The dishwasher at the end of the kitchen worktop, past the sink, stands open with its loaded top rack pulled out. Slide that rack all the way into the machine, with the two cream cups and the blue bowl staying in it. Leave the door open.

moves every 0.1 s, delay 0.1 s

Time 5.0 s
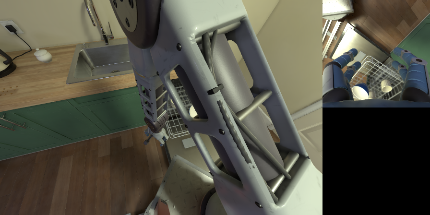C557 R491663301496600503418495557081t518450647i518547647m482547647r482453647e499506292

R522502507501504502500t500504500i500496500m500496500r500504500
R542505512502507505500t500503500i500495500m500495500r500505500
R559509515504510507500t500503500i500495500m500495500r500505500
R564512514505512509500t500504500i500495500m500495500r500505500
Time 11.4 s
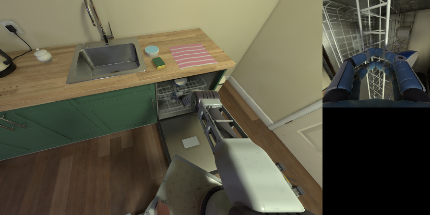C557 R534715428479559578485419557000t518491646i518503645m482504644r482492646e548603322

Ri500499500
R499500502t500502499m500501501r500504498
R501500494t500489504i500514506m500515506r500490504
R505499482t500461506i500546508m500547509r500457507
R510496465499500499500t500437501i500566503m500564504r500435502
R513493453498500499500t500449497i500560496m500563495r500442496
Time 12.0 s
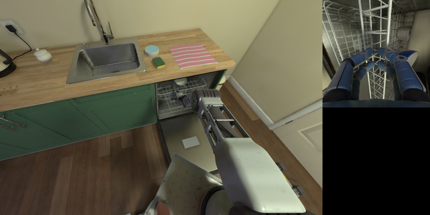C557 R536715423479559578485419557043t518468652i518526653m482527652r482469653e549596324

R514489448497500499500t500469493i500542490m500545489r500467492
R515488446t500488496i500515494m500516494r500489495
R514485447498500500500t500495498i500503498m500501499r500497498
R513483448497500500500r500497497
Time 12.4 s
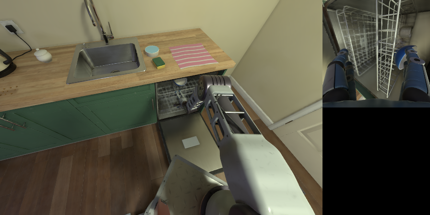C557 R541710402480561576484421559126t518424647i518577646m482580645r482428649e553579327

R512482454t500502500m500497501
R511483462498500500500i500499500
R508487471m500499500r500498498
R506489480m500499500
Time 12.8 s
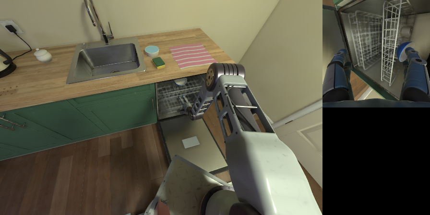C557 R546703385480564575484423562126t518425646i518575647m482576647r482426647e558568327

R503495489t500501500m500499500r500501500
R501497496
hold
hold
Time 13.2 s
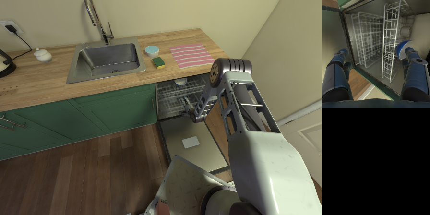C557 R547701380480564574484423562126t518426647i518574647m482574647r482426647e559567327

hold
hold
hold
hold
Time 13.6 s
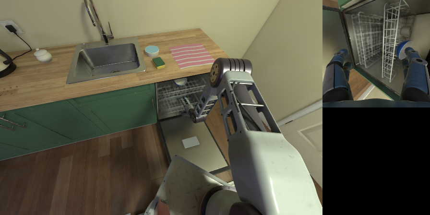C557 R547701380480564574484423562126t518426647i518574647m482574647r482426647e559567327

hold
hold
hold
hold
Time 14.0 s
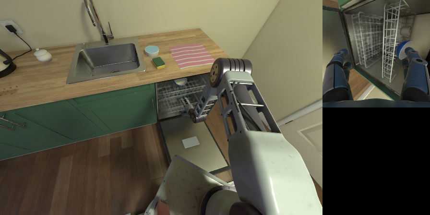C557 R547701380480564574484423562126t518426647i518574647m482574647r482426647e559567327

done
